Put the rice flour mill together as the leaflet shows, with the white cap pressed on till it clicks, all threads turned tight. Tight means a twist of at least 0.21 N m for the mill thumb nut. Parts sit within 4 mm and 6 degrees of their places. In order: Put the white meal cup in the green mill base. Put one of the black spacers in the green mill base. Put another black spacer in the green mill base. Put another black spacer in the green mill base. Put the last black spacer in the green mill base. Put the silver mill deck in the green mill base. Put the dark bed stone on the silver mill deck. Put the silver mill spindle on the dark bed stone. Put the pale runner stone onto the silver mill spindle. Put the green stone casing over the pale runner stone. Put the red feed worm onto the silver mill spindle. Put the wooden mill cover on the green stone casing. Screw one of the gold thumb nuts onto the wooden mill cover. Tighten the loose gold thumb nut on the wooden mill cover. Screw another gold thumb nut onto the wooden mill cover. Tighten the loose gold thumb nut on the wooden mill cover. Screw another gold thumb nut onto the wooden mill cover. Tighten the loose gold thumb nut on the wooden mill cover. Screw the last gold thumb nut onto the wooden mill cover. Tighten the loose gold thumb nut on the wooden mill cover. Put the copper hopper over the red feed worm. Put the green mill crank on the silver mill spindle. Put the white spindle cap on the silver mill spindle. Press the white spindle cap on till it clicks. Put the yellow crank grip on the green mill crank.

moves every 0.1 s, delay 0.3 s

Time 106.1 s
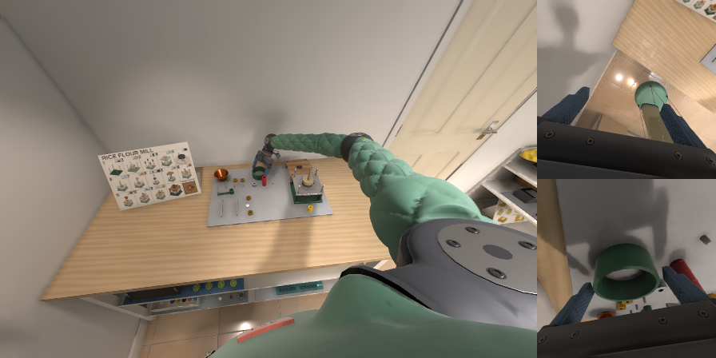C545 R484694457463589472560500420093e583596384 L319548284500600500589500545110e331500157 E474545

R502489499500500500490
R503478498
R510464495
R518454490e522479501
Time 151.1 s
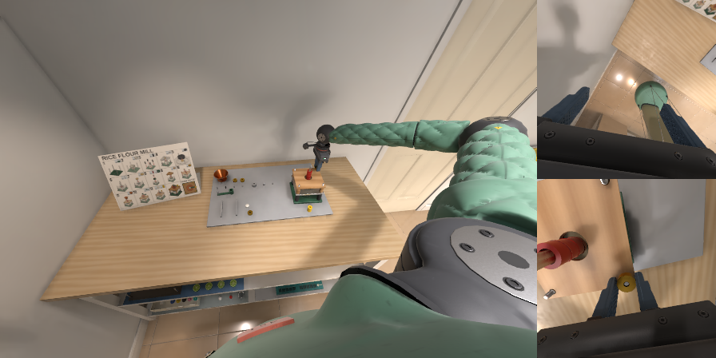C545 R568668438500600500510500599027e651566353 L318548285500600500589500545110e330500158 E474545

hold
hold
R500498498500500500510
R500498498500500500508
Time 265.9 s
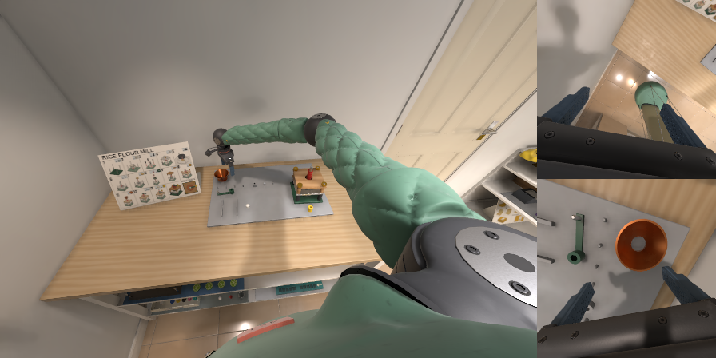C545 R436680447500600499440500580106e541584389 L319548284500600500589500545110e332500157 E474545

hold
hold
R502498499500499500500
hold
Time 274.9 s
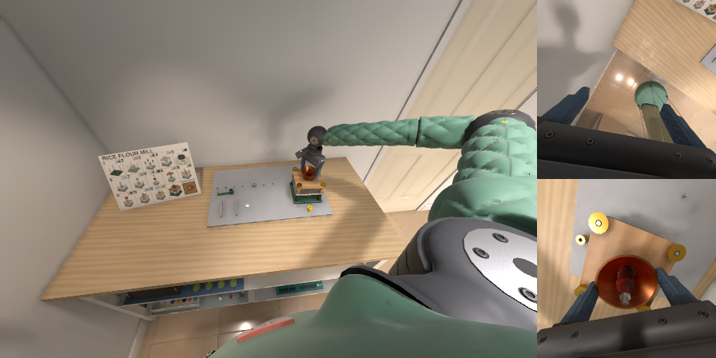C545 R553661422500600500439500579087e651561353 L318548285500600500589500545110e330500158 E474545

hold
hold
hold
R500497499
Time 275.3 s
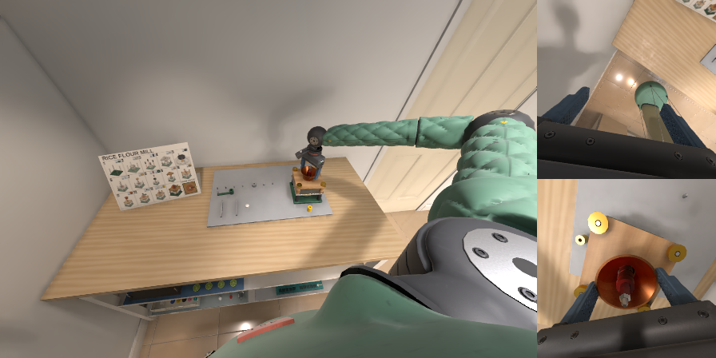C545 R553661422500600500439500579088e651562354 L318548285500600500589500545110e330500158 E474545

R501485499
R501472499
R501464498
R498465498
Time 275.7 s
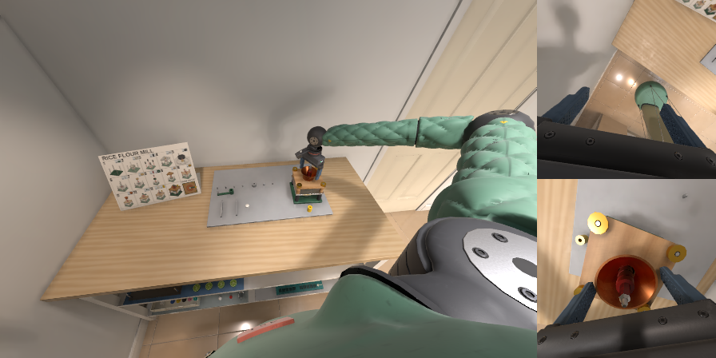C545 R553659422500600500439500579100e651561353 L318548285500600500589500545110e330500158 E474545

R483474498500495500500e489495512
R466485499500490500460e477496524
R454499500500486499460
R449509500500485500460
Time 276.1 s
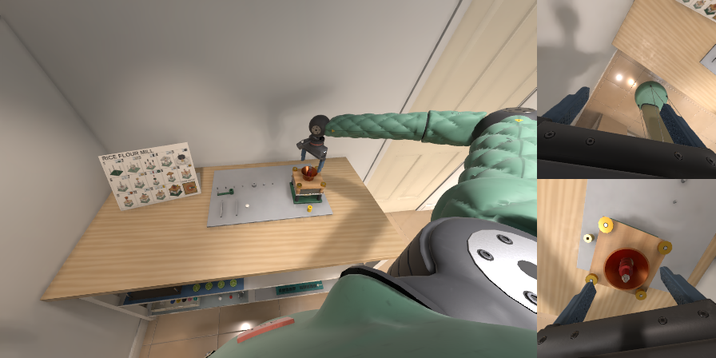C545 R550646422499600500437500578100e652558353 L318548285500600500589500545110e330500159 E474545

R448514499500485500471
R448515498501484500500
R449516497501484500500e454509532
R450517497500484501500e453509530
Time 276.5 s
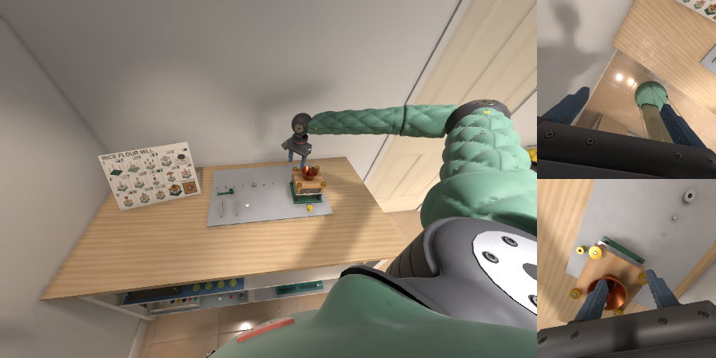C545 R529648422500600500422500562050e638560365 L318548285500600500589500545110e331500158 E474545

R451518498500485501500e452510528
R450519499500485500500e451512526
R450518500500485500500e449512524
R449520499501485501500
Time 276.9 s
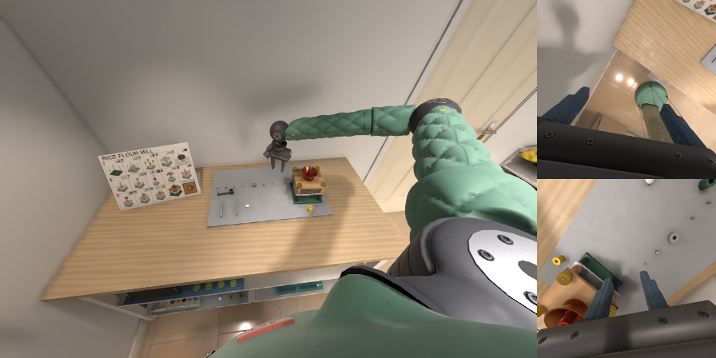C545 R507657421500600500409500541042e620563377 L318548285500600500589500545110e331500158 E474545

R452520499501485501500
R452519499500485500500
R452519499500485500500
R451520498501485501500e444515512
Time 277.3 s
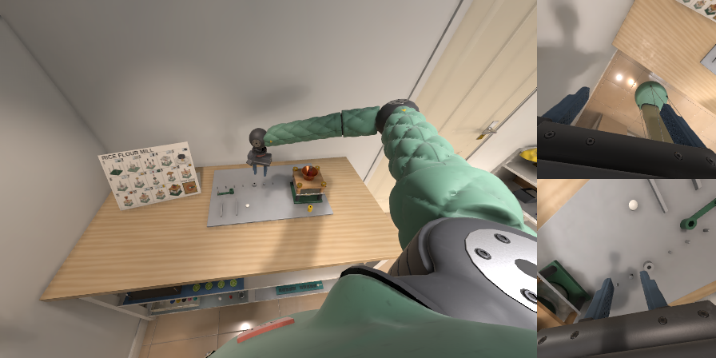C545 R484666421500600500402500519042e599568385 L318548285500600500589500545110e331500158 E474545

R452521498501485501500e442515510
R453520499500485500500
R457519499500487500500
R466514500501490501500
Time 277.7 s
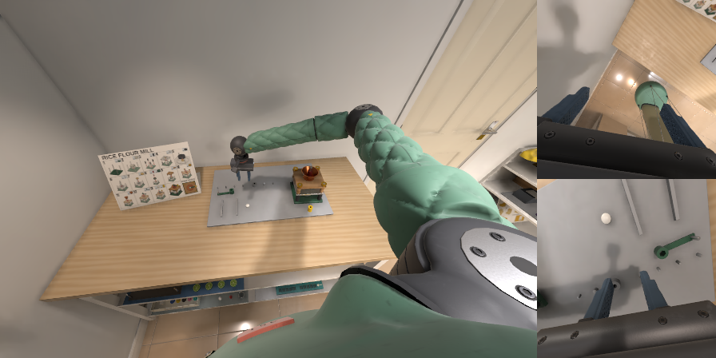C545 R463675420500600500400500496042e578574390 L319548284500600500589500545110e332500157 E474545

R481508499501494501500
hold
hold
hold
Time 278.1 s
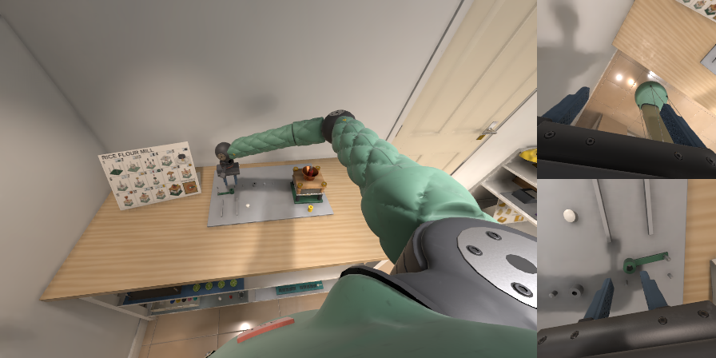C545 R448682420500600500402500481042e563579391 L319548284500600500589500545110e332500157 E474545

hold
hold
R500514500
R501528500
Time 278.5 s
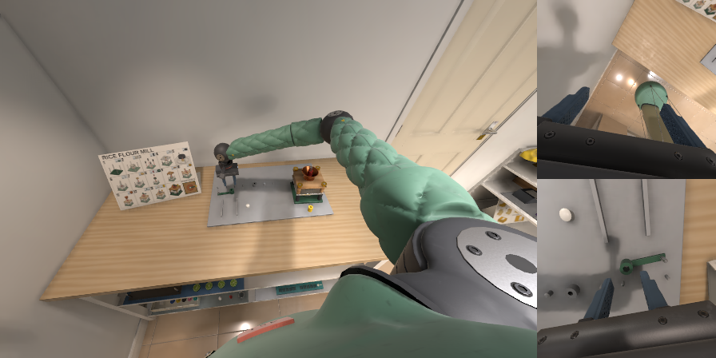C545 R448682420500600500402500481042e562579391 L319548284500600500589500545110e332500157 E474545

R502531500
R502527500
R502518500
R502511498500499500460
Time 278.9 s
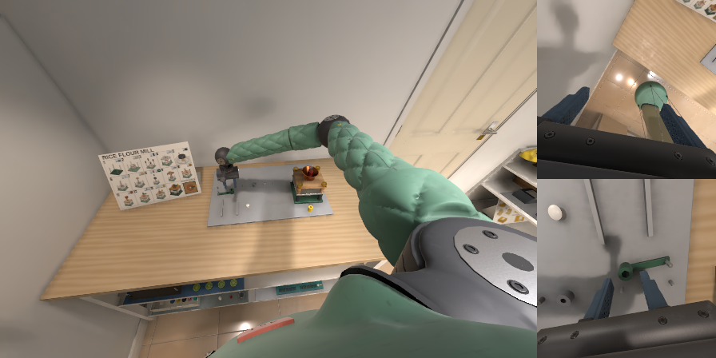C545 R448692420500600500402500481042e560585390 L319548285500600500589500545110e332500158 E474545

R501503499500500500460
R501500499500500500461
hold
R501497500
